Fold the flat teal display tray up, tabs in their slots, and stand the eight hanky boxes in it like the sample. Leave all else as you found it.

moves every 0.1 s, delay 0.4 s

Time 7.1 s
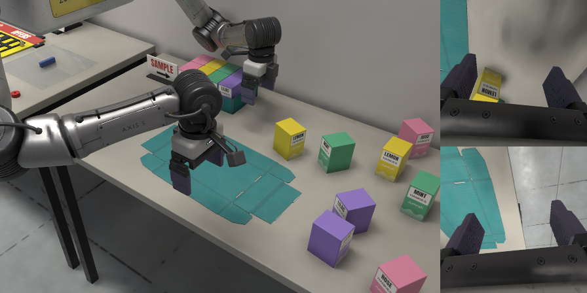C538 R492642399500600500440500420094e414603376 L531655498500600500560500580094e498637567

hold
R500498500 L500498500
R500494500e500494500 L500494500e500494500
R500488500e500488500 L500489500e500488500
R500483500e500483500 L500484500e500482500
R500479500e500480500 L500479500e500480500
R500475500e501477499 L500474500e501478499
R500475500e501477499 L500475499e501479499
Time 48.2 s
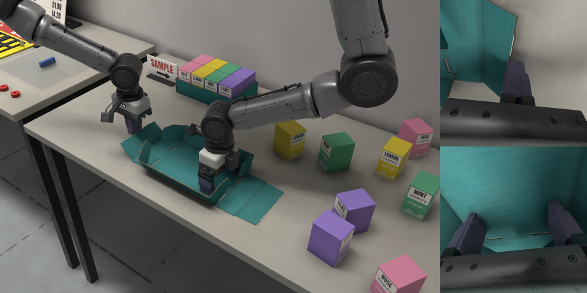C538 R503682438500600500559500581088e571596419 L445673481500600500420500559000e378579483

L504504490499500500500e505504497
L507493495493500497500
L508484494486500493500
L513478491483501490500
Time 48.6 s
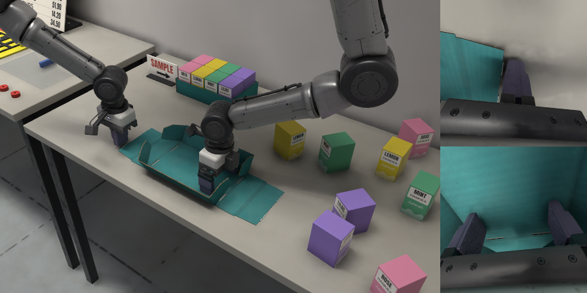C538 R503682438500600500559500581088e571596419 L435681475500600500420500560000e376577481

L518476488482502489540
L521479486482502490540
L521483487482503490540
L519487488482503490540
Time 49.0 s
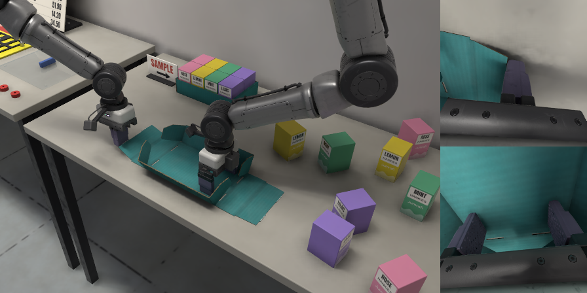C538 R503682438500600500559500581088e571596419 L436677473505599487420512559000e375577485

L517491488483504491540
L517496488483504491532
L516500489484504491500
L516502489489503493500
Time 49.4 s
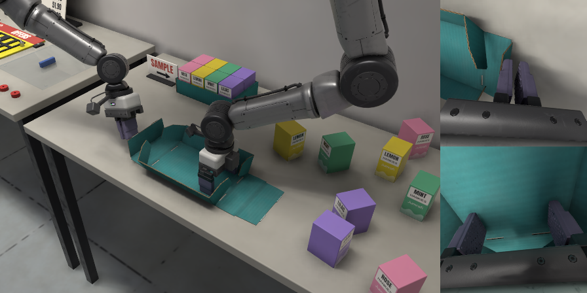C538 R503682438500600500559500581088e571596419 L445669468518591462426538555013e373576497

L516502489494502495500
L514501490497501498494
L511499492
L506499495
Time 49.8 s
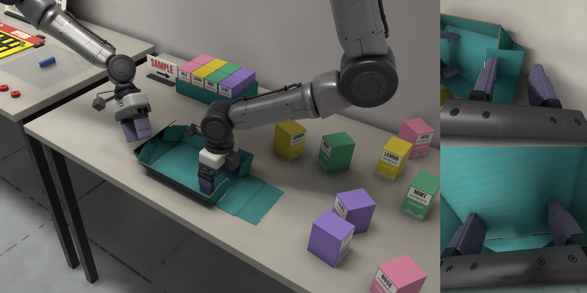C538 R503682438500600500559500581088e571596419 L452668462526576440435559548049e379580507

hold
L498501501
hold
hold
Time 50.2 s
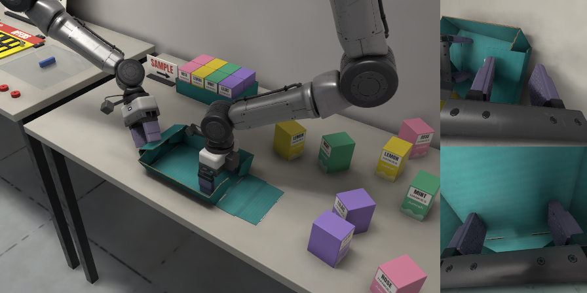C538 R503682438500600500559500581088e571596419 L458667458527573437438563546049e383583507

hold
R501491500
R502472499e515493497
R504458497e520490496
R508457494e521488493
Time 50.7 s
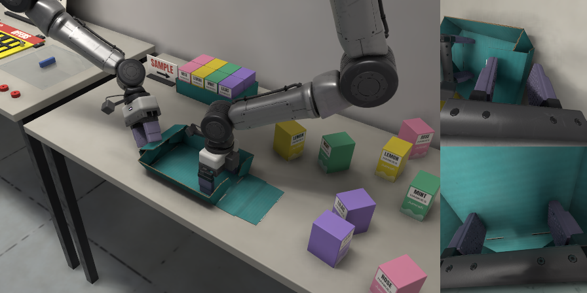C538 R503682438500600500559500581088e571596419 L458667458528573437438564546044e383584506

R518469487e524485487
R526484482
R521498486
R508506494500500500489
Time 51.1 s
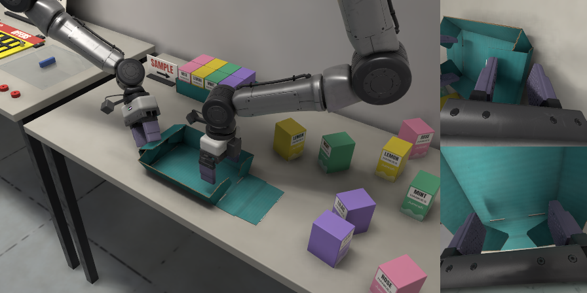C538 R504669437500600500559500581088e576593418 L458667458528573437438563546044e383584506

R500509500
R499509500500500500478
R500507500
R500505500500500500473
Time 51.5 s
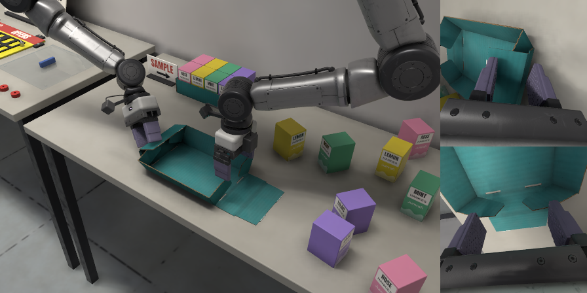C538 R512664432500600500559500581088e585587412 L458667458528573437438563546044e383584506

R500505500
R500505500500500500479
R500505500
R500505500500500500486
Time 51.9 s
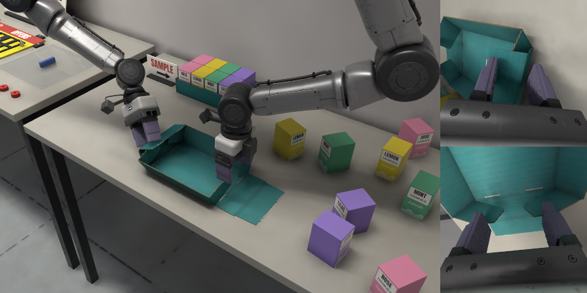C538 R512667432500600500559500581069e584588412 L458667458527573437438563546044e383584506

R500506500
R500506500500500500488
R500507500
R500507500500500500487
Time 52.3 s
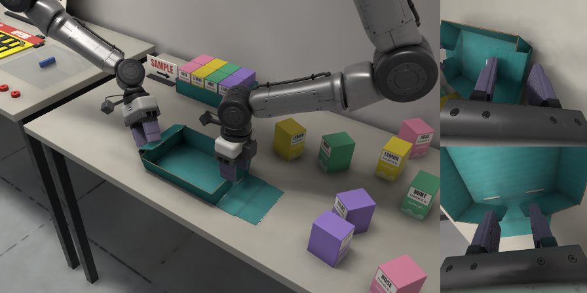C538 R512669432500600500559500581039e584588412 L458667458527573437438563546043e383584506

R500508500
R500507500500500500487
R500507500
R500507500
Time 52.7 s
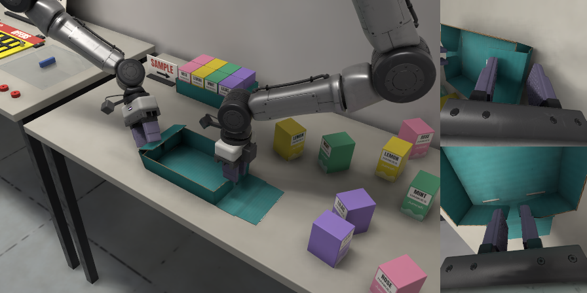C538 R512671432500600500559500581017e583589412 L458667458527573437437563546043e383584506

R499506499
hold
hold
L503502497500500500493
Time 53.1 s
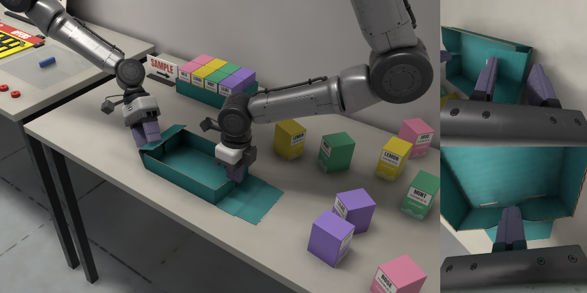C538 R512673432500600500559500581000e582589413 L458667458527573437437563546043e383584506

L507504494501500501500
L507506494503502508500
L504508496505503515500
L503509498506503517500
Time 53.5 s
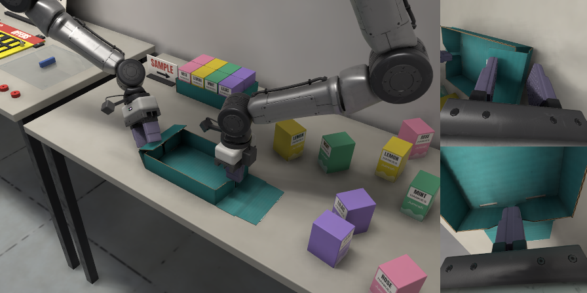C538 R512673432500600500559499581000e582590413 L458667458527573437438563546043e383584506

L500510500506503518500
L499509501506503519500
L499509501506502519500
L498508502506502519500
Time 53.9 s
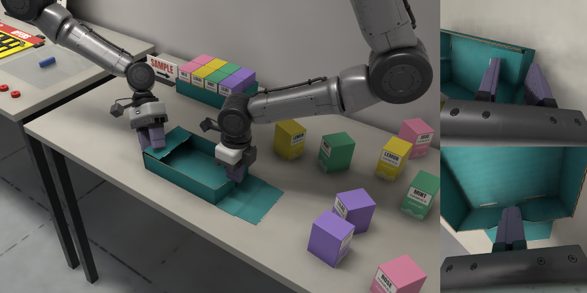C538 R512673432500600500559499580000e582590413 L461670456515579440431551551037e388587502

L496506503506502519500
L496504503505501518500
L497502502505501517500
L498500501503501511500
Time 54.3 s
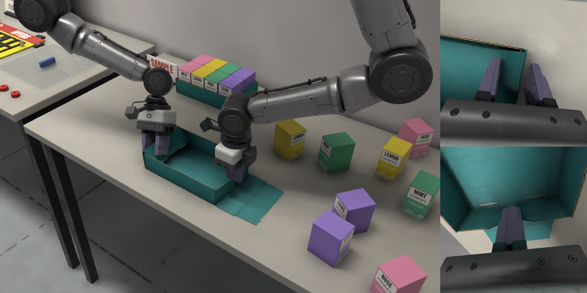C538 R512673432500600500559499581000e582590413 L461674456490585448422526557037e396593497

L499500500501500504500
hold
L498501500500500500470
hold
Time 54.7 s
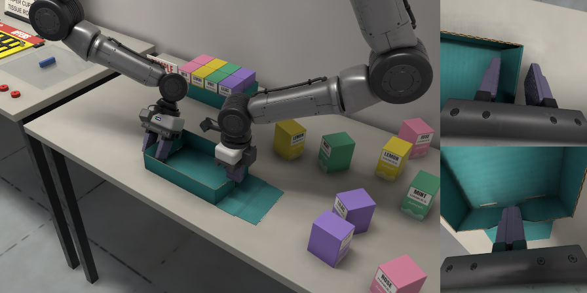C538 R512673432500600500559499581000e582590413 L460676457468583455420501560037e405597494

hold
hold
hold
hold
hold
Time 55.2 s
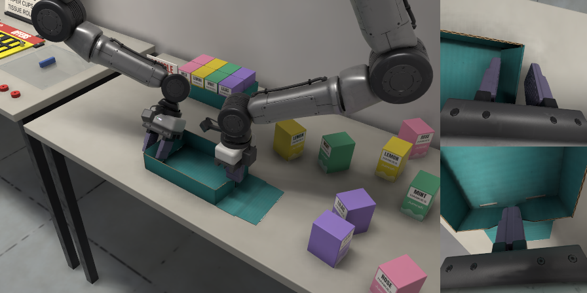C538 R512673432500600500559499581000e582590413 L460676457467583455420500560034e406597494

hold
hold
hold
hold
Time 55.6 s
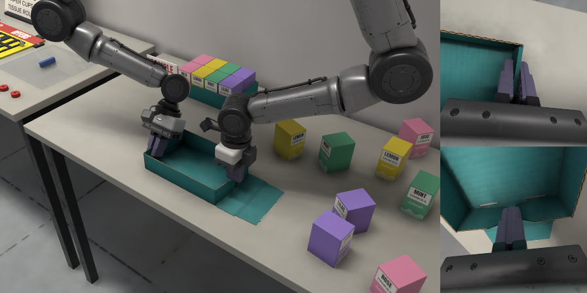C538 R512673432500600500559499581000e582590413 L460676457467583455420500560006e406597494

hold
L499500498
hold
hold
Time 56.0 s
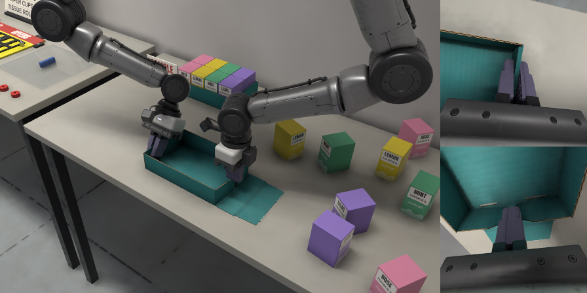C538 R512673432500600500559499581000e582590413 L460676457467583455420500560006e406597494

hold
L499502499500500500508
L499504499
L499507499
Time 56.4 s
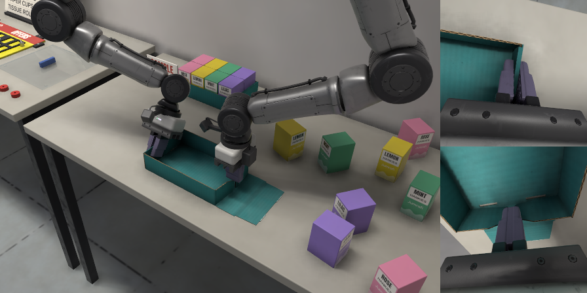C538 R512673432500600500559499581000e582590413 L460676457467583455420500559006e406597494

L499510499
L499510499
L499510498
L499509498497500502508
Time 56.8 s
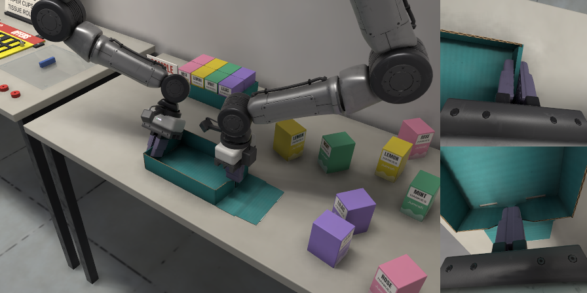C538 R512673432500600500559499581000e582590413 L460676457467583455420500559006e406597494

hold
hold
R497502501
R495497503
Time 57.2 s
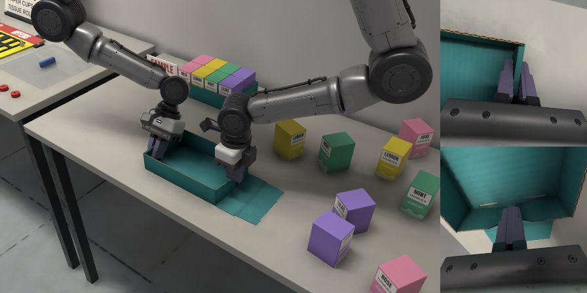C538 R512673432501600500559499581000e582590413 L460677457468585458420499560007e406597493

R493485504e501500505
R496475503500503500500e505496501
R507479495500518500500e508492484
R518490487500533500500
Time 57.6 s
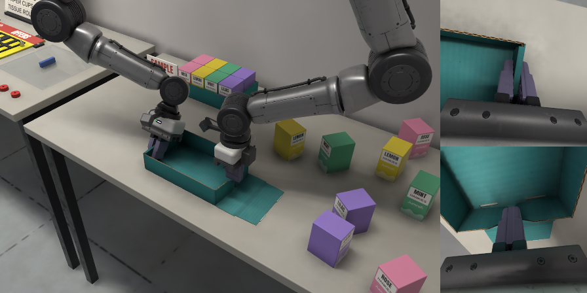C538 R511673432500600500559500581000e582590413 L460678457468585458420500560007e406597493

R523497483500541500500
R522500484500542500500
R524504483500542500500e506484466
R526507481500542500500
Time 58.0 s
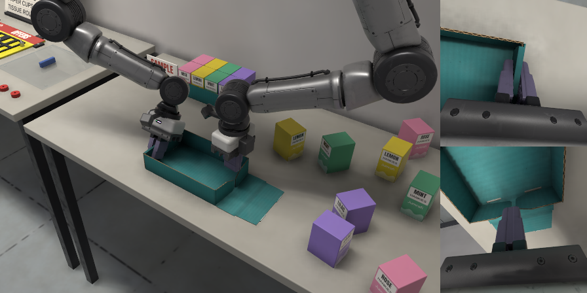C538 R512665432500600500573500569000e583588411 L460678457469585458420500560007e406597493

R529513480500541500500
R530519478500541500500
R530523478500542500500e499488477
R528523480500539500500e498491482
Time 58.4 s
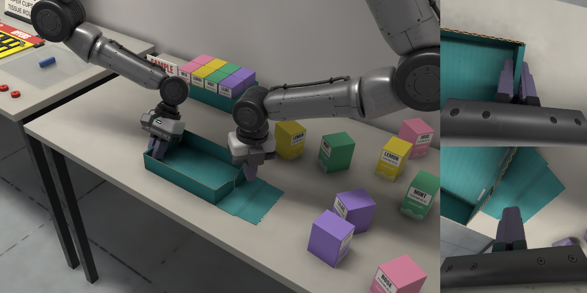C538 R521666425500600500599500512000e586582394 L460678457469585458420500559007e406597493

R518514488500524500500e498495490
hold
R501500499500501500500
hold
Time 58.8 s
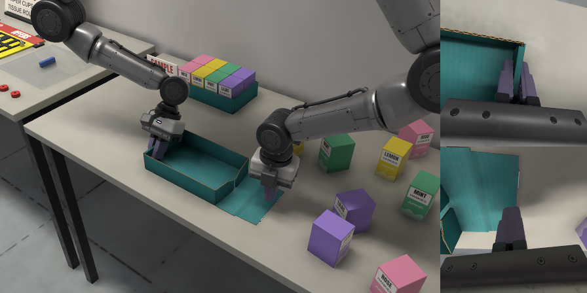C538 R534674415500600500588500452000e586576382 L460678457469585458420500559007e406597493

R500501499
R500508500
R499514501
R499513502
R499508501
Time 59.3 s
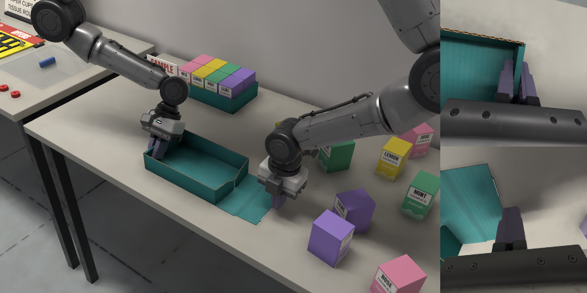C538 R537677413500600500580500440000e586574380 L460678457469585458420500559007e406597493

R499504501
R498502502
R497501502
R497500502
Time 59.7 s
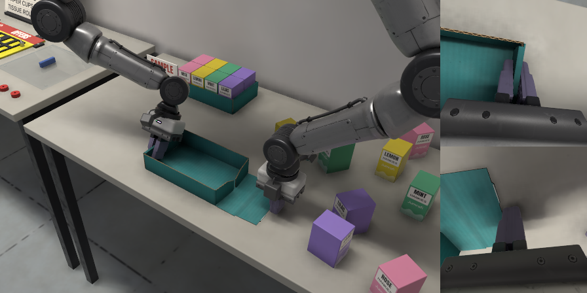C538 R536681414500600500580500440000e584577381 L460678457469585458420500559007e406597493

R497498502
R497495502
R497491502
R496488503
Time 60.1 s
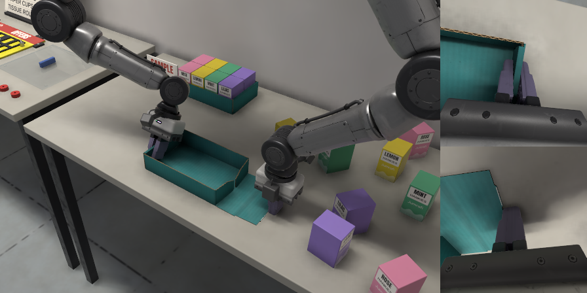C538 R535682415500600500580500440000e582578382 L460678457469585458420500559007e406597493

R494487504
R493487505
R492487506
R492489504
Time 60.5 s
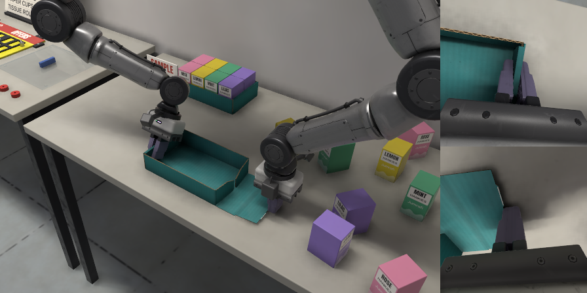C538 R535681415501600499580499440000e583577381 L460678457469585458420500559007e406597493

R498498490e503496497
R503508474
R499517469
R492521475
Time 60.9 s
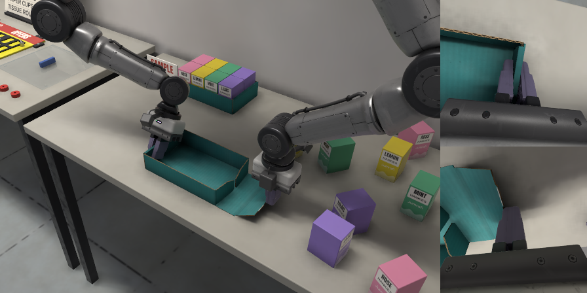C538 R533675416501600499580499441000e584576380 L460678457469585458420500559007e406597493

R488515489
R490504500500500501500
R493493505501500508500
R493484506503499516500
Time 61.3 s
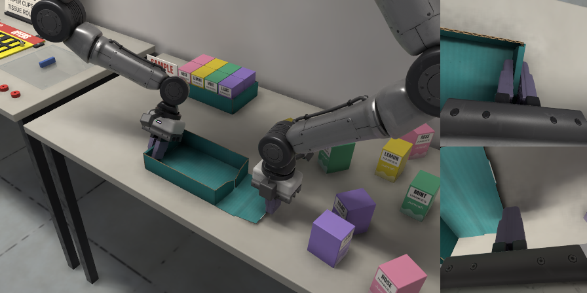C538 R533677408500600500580500440000e583575377 L460678457468585458420500560007e406597493

R488478510504499519500
R483476513503499520540
R480479516503498520540
R481483516504497520540e518497519
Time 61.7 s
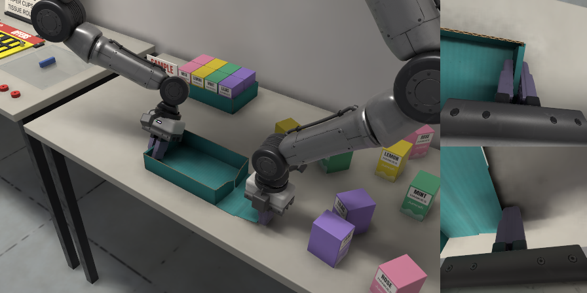C538 R529680406496600500580503441000e581576377 L460678457468585458420500560007e406597493

R482487514504496520540
R483491513504496519540
R482496512504496519536
R483500512503496518500
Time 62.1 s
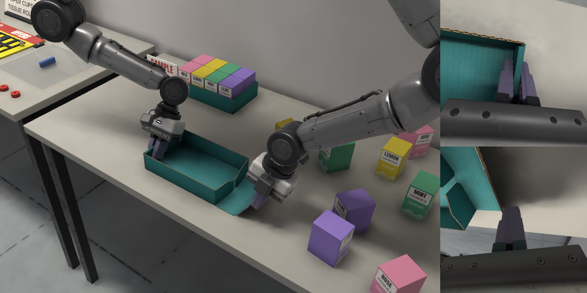C538 R523671410468595505577528443000e589571379 L460678457469585458420500559007e406597493

R485502512502497513500
R485503512502498507496
R482502512501499503500
R481502513499499500500
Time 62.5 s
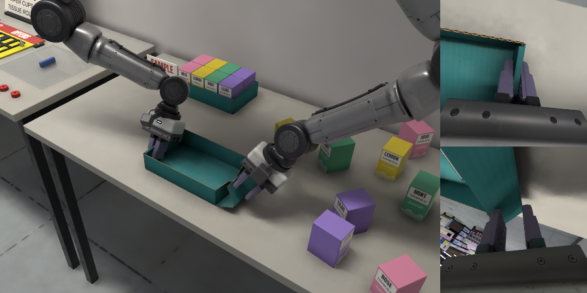C538 R516667416446584508570550449026e595572390 L460678457469585458420500559007e406597493

R486505510493498495500
R493508505488497491500
R498510502485497489500
R500510500485497488500
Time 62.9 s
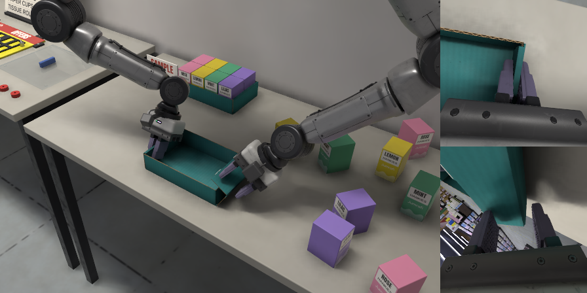C538 R508668422432573508562563454045e596577402 L460678457469585458420500559007e406597493

R501509500485497488500e491510521
R502509499484497488500
R504508499484498489500
R504506497484499489500
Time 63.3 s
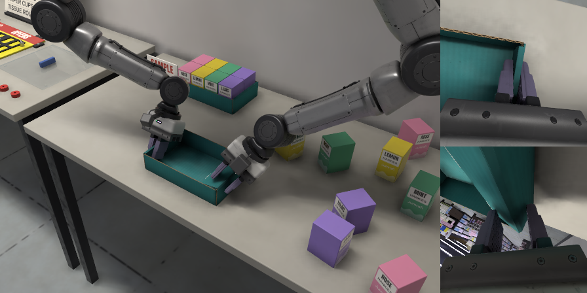C538 R504671425440580494570549448036e591582407 L460678457469585458420500559007e406597493

R504504497484499489500
R503502498485499489500
R502501499491499493500
hold
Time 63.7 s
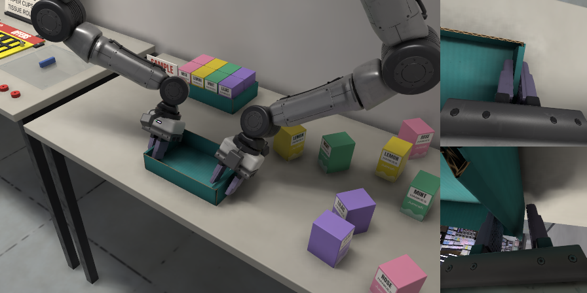C538 R504675425455585473578523442036e587586416 L460678457469585458420500559007e406597493

hold
R501500499500500500471
hold
hold
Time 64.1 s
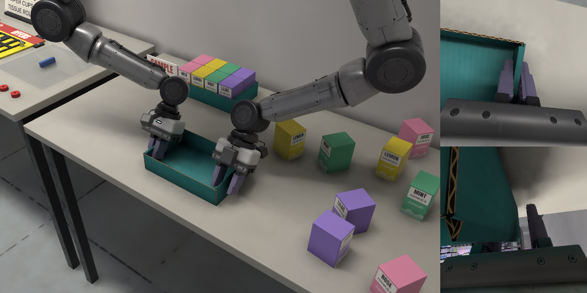C538 R505676424467583455581500441036e583589422 L460678457469585458420500559007e406597493

hold
hold
hold
hold
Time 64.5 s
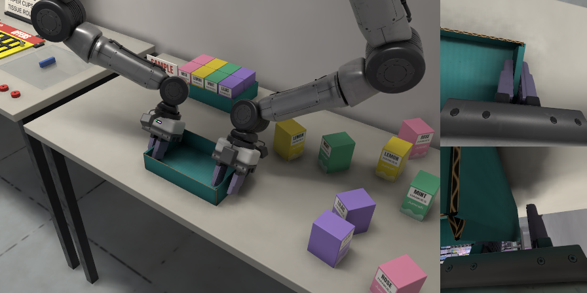C538 R505676424467583455581500441036e583589422 L460678457469585458420500559007e406597493

hold
hold
hold
R500500499499500500497
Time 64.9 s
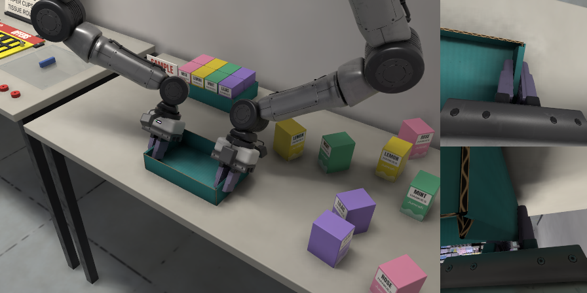C538 R505676425467583455581500441011e583590422 L460678457469585458419500559007e406597493

hold
hold
R500502499500500500508
R500504499
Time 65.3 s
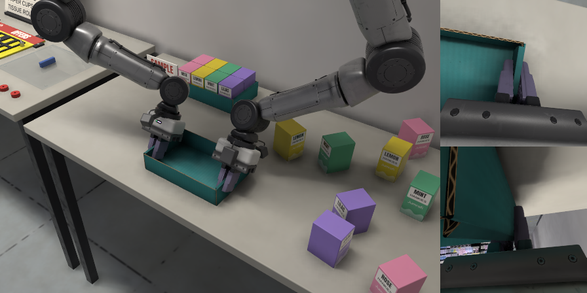C538 R505676424467583455581500441006e583589422 L460678457469585458419500559007e406597493

R500507499
R500510499
R500512499
R500511499
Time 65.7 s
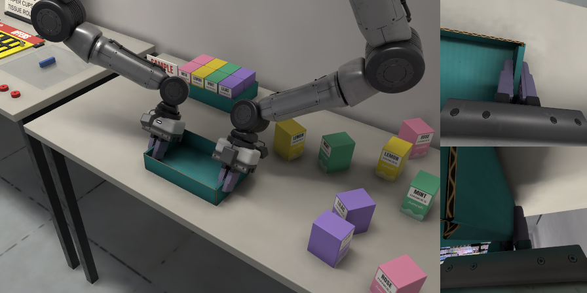C538 R505676424467583455581499441005e583590422 L460678457469585458419500559007e406597493

R500509499498501502508
hold
hold
R500504499498500501510 L498504499498500501510
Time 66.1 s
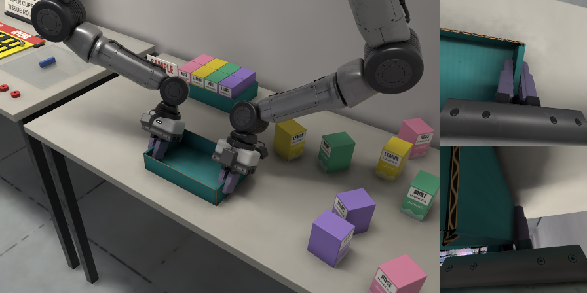C538 R506677424469584456581499441006e582590422 L460678457469585458419500559007e406597493

R501501500500500500511 L499501499499500500511
R501499500 L499500499499500501500
Re502498505
hold
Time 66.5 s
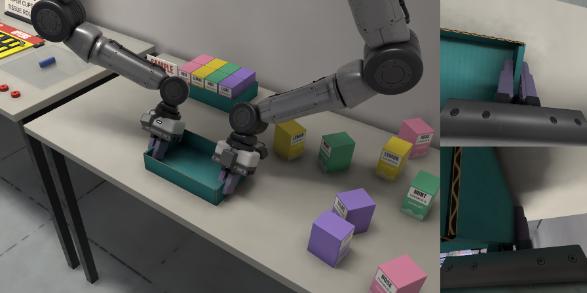C538 R506677425469585457581500441007e582590422 L460678457469585458419500559007e406597493

hold
hold
hold
hold
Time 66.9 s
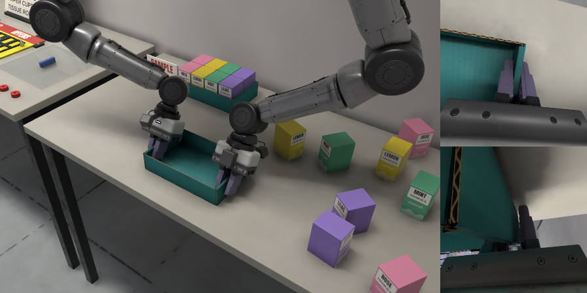C538 R506677425470585458581500441018e583590422 L460677457470586459419500559007e405597493

R500498500501500499500 L499498500501500499500
R499480498509500494500 L498480499508500494500e483493502
R500460496517498489540 L495462500516500489540
R508455495523489487540 L484457505517500488540
